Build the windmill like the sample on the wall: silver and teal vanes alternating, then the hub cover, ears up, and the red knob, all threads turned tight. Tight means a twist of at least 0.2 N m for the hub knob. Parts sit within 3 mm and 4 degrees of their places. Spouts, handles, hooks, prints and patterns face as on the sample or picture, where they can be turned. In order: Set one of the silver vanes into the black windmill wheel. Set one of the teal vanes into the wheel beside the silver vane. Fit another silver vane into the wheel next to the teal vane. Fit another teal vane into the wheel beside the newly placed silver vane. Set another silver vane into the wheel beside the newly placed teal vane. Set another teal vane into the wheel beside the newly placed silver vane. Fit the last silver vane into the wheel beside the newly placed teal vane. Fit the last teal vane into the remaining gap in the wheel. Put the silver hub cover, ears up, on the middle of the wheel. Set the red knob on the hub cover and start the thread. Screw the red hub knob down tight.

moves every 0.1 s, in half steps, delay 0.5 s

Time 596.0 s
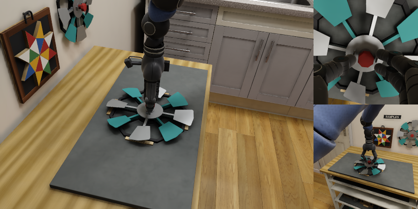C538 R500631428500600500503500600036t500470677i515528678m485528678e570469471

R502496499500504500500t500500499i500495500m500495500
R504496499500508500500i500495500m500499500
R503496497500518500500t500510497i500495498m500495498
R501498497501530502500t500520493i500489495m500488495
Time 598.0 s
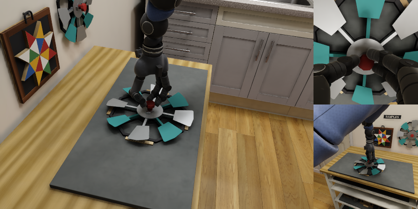C538 R499631429500600500585500553017t500478676i515511676m485523678e571477479

R510496493500494500500t500497500i500504500m500503500
R510496493499490498500t500496500i500506500m500504500
R510496493499484498500t500494500i500517501m500504500
R510496493499482498500t500496500i500521502m500501500
R510494493500488500500t500499501i500523503
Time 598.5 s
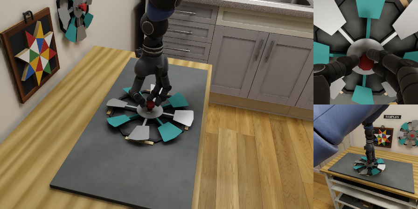C538 R499631429500600500584500554020t500476676i515511676m485525678e571477479

Ri500509502
Rt500501500i500499501
hold
Ri500496500
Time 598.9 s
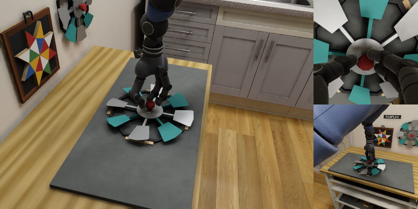C538 R500631429500600500579500561031t500470676i515518676m485529678e571476478

R502496499
Rt500505500i500494500m500495500
hold
R502498499500502500500t500505500i500494500m500494500
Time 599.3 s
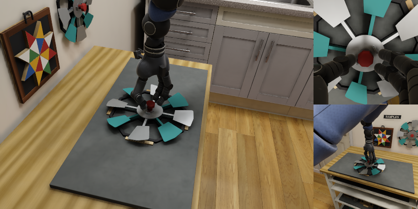C538 R500631428500600500577500564037t500470677i515531678m485528678e571476478

Rt500499500i500494500m500494500
R504498499500502500500i500494500m500495500
R504496499500504500500i500494500m500494500
R502496499500508500500t500501500i500499500m500499500
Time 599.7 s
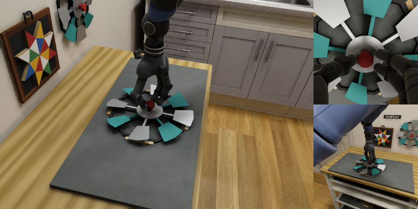C538 R500631428500600500577500564029t500473677i515525678m485525678e571476478

R502498499500512500500t500510497i500494497m500494497
R501498497500524500500t500519493i500488494m500487494
R502496499501540502500t500525489i500483492m500481492
R502496499501544502500t500524490
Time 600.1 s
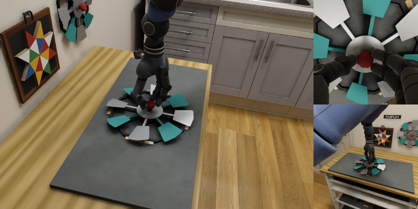C538 R500631428500600500578500562025t500472677i515519679m485520679e571476478

R504496499500536500500t500523491i500484494
R504494499500524500500
hold
hold
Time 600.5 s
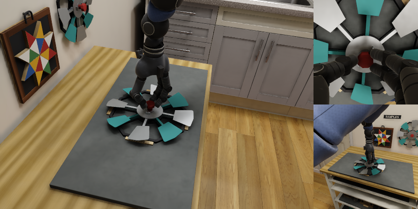C538 R500631428500600500588500547021t500475676i515517677m485519678e571478480

Rt500517494i500489496m500486495
Rt500506498i500496498m500495498
R504494499500504500500t500499500i500501500m500501500
R503494497500502500500t500498500i500502500m500502500
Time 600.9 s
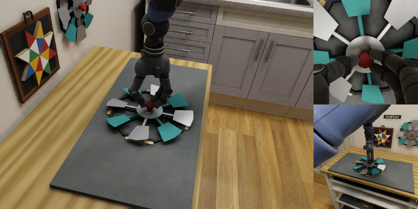C538 R500631429500600500594500533020t500475676i515516677m485519678e572479481

R503488497t500497500i500504500m500503500
R503480497500504500500t500497500i500505500m500504500
R503460497t500490500i500517500m500513500
R502442499t500492500i500515500
R502430499t500496500i500510500
R501428497e527464487
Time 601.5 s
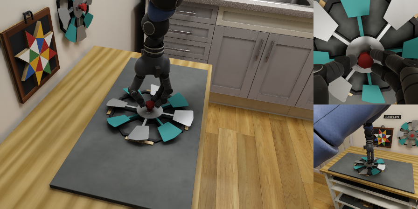C538 R500630429500600500595500533026t500472676i515519678m485522678e572479481

R501430497500498500500
R501436497
R502454499
R502472499
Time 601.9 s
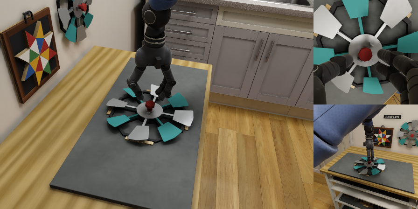C538 R500620428500600500595500531047t500464676i515533678m485534678e578473480

hold
R502494499
hold
hold
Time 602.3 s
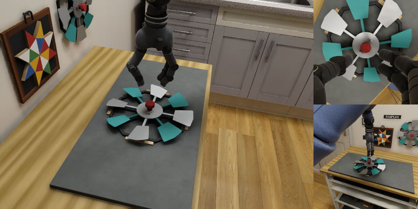C538 R500607428499600500595501532048t500464676i515534678m485535678e584466478

hold
hold
hold
hold
